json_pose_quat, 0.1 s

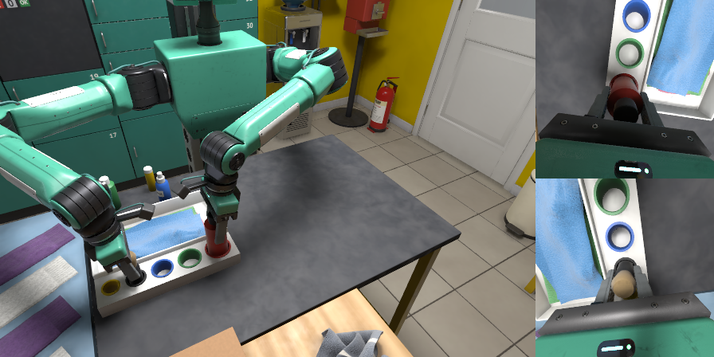R 595 -399 73, 0 17 -99, 100 0 0, 31. L 595 -205 99, 0 -18 -98, -100 0 -1, 48. Base. Camera 1124 -344 667, -70 37 -61, 46 89 1
{"right": {"position": [0.595, -0.399, 0.073], "rotation": [0.060, -0.705, -0.704, -0.061], "gripper": 0.031}, "left": {"position": [0.595, -0.205, 0.099], "rotation": [0.061, 0.704, -0.705, 0.064], "gripper": 0.048}, "base": [0.000, 0.000, 0.000]}

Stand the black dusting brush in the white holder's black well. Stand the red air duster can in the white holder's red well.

{"right": {"position": [0.594, -0.398, 0.069], "rotation": [0.060, -0.705, -0.704, -0.062], "gripper": 0.027}, "left": {"position": [0.595, -0.204, 0.094], "gripper": 0.044}}
